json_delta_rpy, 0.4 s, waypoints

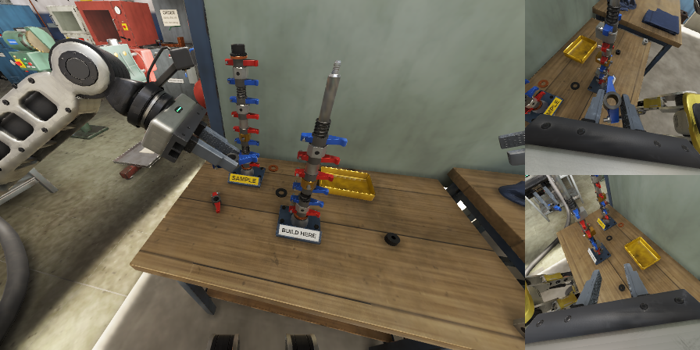R 341 -371 305, 44 63 -64, 82 -57 0, 42. L 380 58 259, 0 -76 -64, -100 0 0, 29. Base. Head 0 42. Camera 124 0 445, 75 0 -66, 0 -100 0

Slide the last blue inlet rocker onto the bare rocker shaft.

{"right": {"position": {"x": -0.3, "y": 0.1, "z": 0.3}, "rotation": {"roll": 0.1, "pitch": 0.0, "yaw": 0.0}}, "left": {"position": {"x": 24.8, "y": -67.5, "z": 129.9}, "rotation": {"roll": 0.0, "pitch": 0.1, "yaw": -18.9}, "grip": 0.00}, "head": {"pan": 0.0, "tilt": -0.1}}
